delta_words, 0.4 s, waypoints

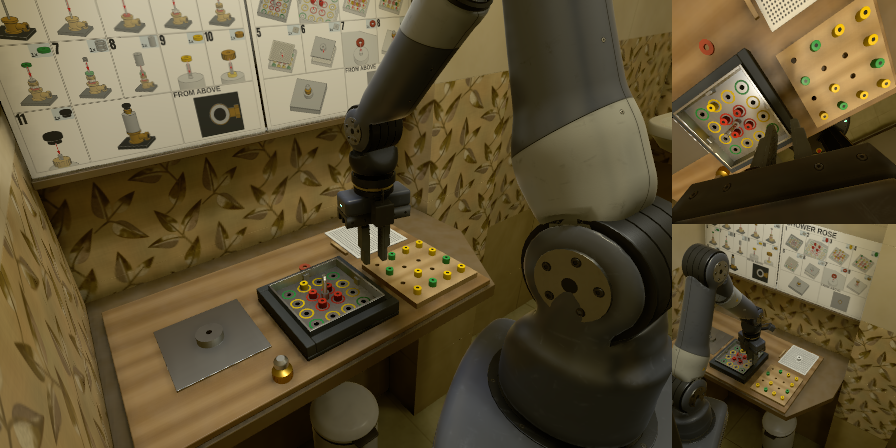R 48 383 605, 0 100 0, 95 0 32, 21. Base. Camera 492, -2 47 88, 100 5 0

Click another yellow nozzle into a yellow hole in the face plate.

R right 72 down 29 near 4 tipaway 0 B500500500
